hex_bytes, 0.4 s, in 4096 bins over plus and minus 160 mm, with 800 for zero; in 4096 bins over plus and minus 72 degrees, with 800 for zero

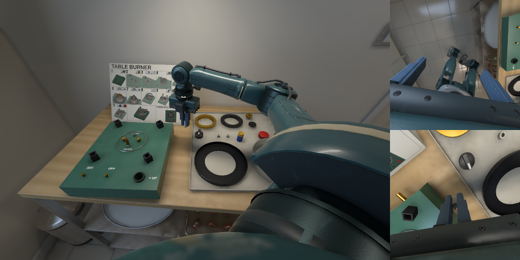R -41 375 495, 0 100 0, 91 0 -41, 10. L -373 124 -38, -1 100 0, 49 0 87, 110. Base. Head -41 40. Camera 1335, 0 64 77, 100 0 0

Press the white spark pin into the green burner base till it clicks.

4D733A75B800800800FFF800800800800800800000800800800800800
